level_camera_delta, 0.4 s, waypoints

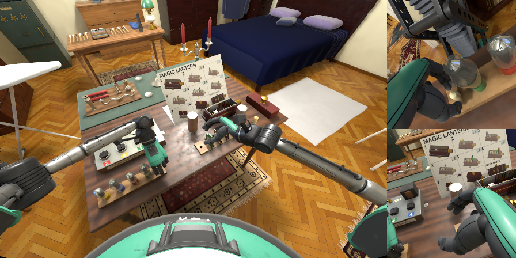R 45 434 325, -74 67 1, 2 1 100, 52, tips 15 13 124, 24 80 125, 6 80 125, -10 40 66, -21 39 60. L -172 598 264, 0 100 0, -51 0 86, 27, tips 15 -25 124, 24 -68 125, 6 -68 125, -10 -41 66, -21 -39 60. Base. Head 0 50. Camera 642, -1 78 63, 100 1 0

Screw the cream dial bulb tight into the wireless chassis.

R501500500500500500501t500500500i500500500r500500500l501499500 L500500500501499499488t500496500i500508500m500508500r500500500l500500500 B500500500
